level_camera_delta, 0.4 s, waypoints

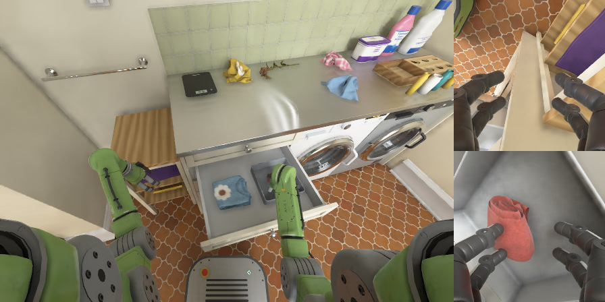R 248 792 399, 15 92 36, -35 38 -85, 60, tips 18 -38 147, 18 38 147, -18 38 147, -18 -38 147. L -356 718 375, 23 95 21, -68 0 73, 60, tips 18 38 147, 18 -38 146, -18 -38 147, -18 38 147. Base. Head 0 53. Camera 842, 0 80 60, 100 0 0

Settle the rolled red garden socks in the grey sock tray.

R495491488486500506501t500500500i500500500m500500500r500500500 L500500500500500500499t500500500i500500501m500500500r500500500 B500500500
